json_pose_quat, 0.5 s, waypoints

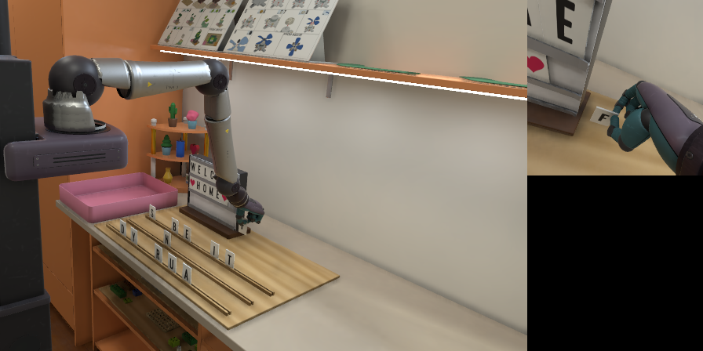R 660 80 82, 11 24 -97, 99 -9 9, 0, tips 18 38 106, 19 51 108, 7 45 63, -10 43 56, -22 42 51. Base. Camera -298 -1041 696, 64 71 -28, 75 -65 8
{"arm": {"position": [0.660, 0.080, 0.082], "rotation": [0.049, -0.729, -0.672, -0.122], "gripper": 0.000, "thumb": [0.018, 0.038, 0.106], "index": [0.019, 0.051, 0.108], "middle": [0.007, 0.045, 0.063], "ring": [-0.010, 0.043, 0.056], "little": [-0.022, 0.042, 0.051]}, "base": [0.000, 0.000, 0.000]}

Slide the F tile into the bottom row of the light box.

{"arm": {"position": [0.667, 0.087, 0.083], "rotation": [0.049, -0.726, -0.675, -0.122], "thumb": [0.020, 0.053, 0.097], "index": [0.022, 0.037, 0.098], "middle": [0.007, 0.044, 0.063], "little": [-0.021, 0.042, 0.051]}}
